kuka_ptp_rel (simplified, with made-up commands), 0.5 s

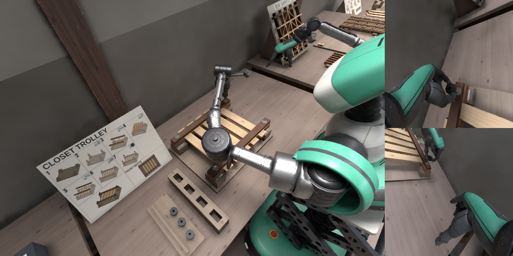R joints 113 86 -77 107 105 -74 -13, 507 -352 216, 0 0 -100, 82 57 0, 70, tips 15 -12 123, 15 103 125, 6 44 74, -10 40 66, -21 39 60. L joints 101 21 -73 81 78 -68 7, 616 -42 158, 0 0 -100, -63 78 0, 14, tips 15 -27 124, 15 -66 125, 6 -45 62, -10 -42 56, -22 -42 51. Torso joints 139. Base. Camera 127 580 758, 54 -41 -73, -69 -72 -10

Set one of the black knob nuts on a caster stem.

R: GRIP(70.3)
L: PTP_REL {A1 -1.14, A2 0.49, A3 -0.35, A4 0.73, A5 -0.80, A6 0.88, A7 0.15}
L: GRIP(0.0)
